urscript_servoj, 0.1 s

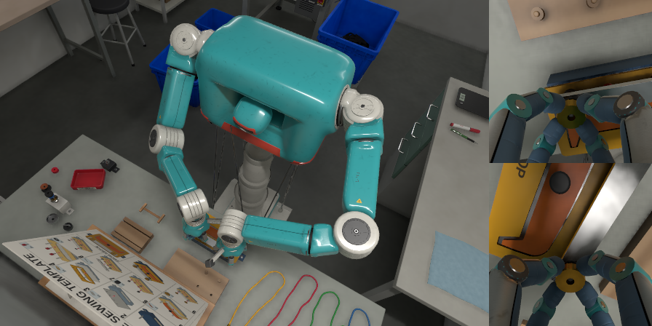R joints 46 0 -40 79 33 -109 76, 427 -7 919, -1 -1 -100, 95 -32 0, 18, tips 0 -16 122, 16 0 122, 0 15 122, -15 0 122. L joints 73 36 -86 97 77 -73 -161, 427 116 921, 1 0 -100, 54 -84 0, 18, tips 0 16 122, 16 0 122, 0 -15 122, -16 0 122. Torso joints 555. Base. Camera 680 231 1855, -51 -22 -83, -49 87 8
servoj([0.7994, 0.0043, -0.7044, 1.3818, 0.5682, -1.9019, 1.3225]) # right
rq_move(219) # right
set_thumb([0.000, -0.016, 0.122]) # right
set_index([0.016, 0.000, 0.122]) # right
set_middle([0.000, 0.015, 0.122]) # right
set_ring([-0.015, 0.000, 0.122]) # right
servoj([1.2706, 0.6343, -1.4973, 1.6851, 1.3462, -1.2813, -2.8091]) # left
rq_move(219) # left
set_thumb([0.000, 0.016, 0.122]) # left
set_index([0.016, 0.000, 0.122]) # left
set_middle([0.000, -0.015, 0.122]) # left
set_ring([-0.016, 0.000, 0.122]) # left
set_torso([0.555])
set_base([0.000, 0.000, 0.0000])

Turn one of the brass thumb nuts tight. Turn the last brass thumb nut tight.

servoj([0.8002, 0.0042, -0.7046, 1.3819, 0.5691, -1.9032, 1.3216]) # right
rq_move(216) # right
set_thumb([0.000, -0.018, 0.122]) # right
set_index([0.018, 0.000, 0.122]) # right
set_middle([0.000, 0.017, 0.122]) # right
set_ring([-0.017, 0.000, 0.122]) # right
servoj([1.2718, 0.6363, -1.4957, 1.6886, 1.3459, -1.2820, -2.8072]) # left
rq_move(216) # left
set_thumb([0.000, 0.018, 0.122]) # left
set_index([0.017, 0.000, 0.122]) # left
set_middle([0.000, -0.016, 0.122]) # left
set_ring([-0.017, 0.000, 0.122]) # left
set_base([0.000, 0.000, -0.0001])
